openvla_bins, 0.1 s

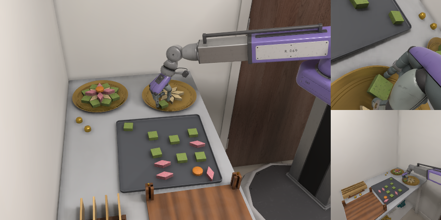R -12 -36 1520, 15 71 69, -83 47 -30, 21, tips 14 19 122, 15 77 123, 7 33 78, -8 30 70, -18 31 61. Camera 1753, 2 -79 -61

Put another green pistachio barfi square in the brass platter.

130 126 129 132 132 123 56 128 128 128 128 128 128 128 128 128 128 128 128 128 128 130
